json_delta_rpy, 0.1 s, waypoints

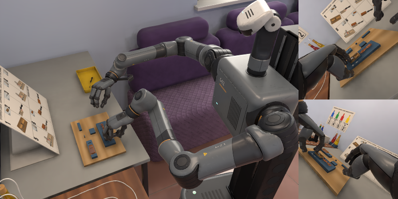R 599 -320 86, 35 49 -80, 67 47 58, 20, tips 17 28 124, 25 65 124, 6 65 124, -13 40 67. L 552 -143 45, 17 3 -99, -98 -10 -17, 29, tips 17 -24 123, 26 -70 124, 6 -69 125, -13 -40 67. Base. Camera 565 660 866, -16 -77 -62, -97 22 -2

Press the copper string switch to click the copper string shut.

{"right": {"position": {"x": 0.4, "y": 1.0, "z": -0.6}, "rotation": {"roll": 0.0, "pitch": 0.1, "yaw": -0.2}, "thumb": {"thumb_x": 0.1, "thumb_y": -0.2, "thumb_z": 0.0}, "index": {"index_x": -0.5, "index_y": 0.1, "index_z": 0.0}, "middle": {"middle_x": 0.0, "middle_y": -0.2, "middle_z": 0.0}, "ring": {"ring_x": 0.0, "ring_y": 0.1, "ring_z": -0.2}}, "left": {"position": {"x": -0.1, "y": 0.6, "z": -5.0}, "rotation": {"roll": -0.7, "pitch": 0.3, "yaw": -0.2}, "grip": 0.29, "thumb": {"thumb_x": 0.1, "thumb_y": -0.1, "thumb_z": 0.0}, "index": {"index_x": 0.4, "index_y": -0.1, "index_z": 0.2}, "middle": {"middle_x": 0.0, "middle_y": 0.7, "middle_z": 0.1}, "ring": {"ring_x": -0.1, "ring_y": 0.0, "ring_z": 0.1}}}
